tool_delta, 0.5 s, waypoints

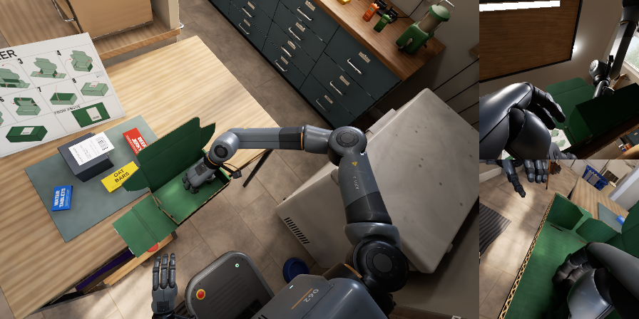R 21 825 263, 12 99 1, -86 11 -50, 38, tips 17 18 123, 26 72 124, 6 73 123, -15 75 121. L -61 835 2, -8 32 95, 6 95 -31, 45, tips 17 -15 124, 26 -77 124, 6 -77 125, -15 -77 121. Base. Camera 1645, 18 89 41, 98 -20 0

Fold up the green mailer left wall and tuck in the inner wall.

R499498510502500500505t500500500i501506501m500505502r500500500 L501507504501498502499t500499500i500500500m500500500r500500500 B500500500
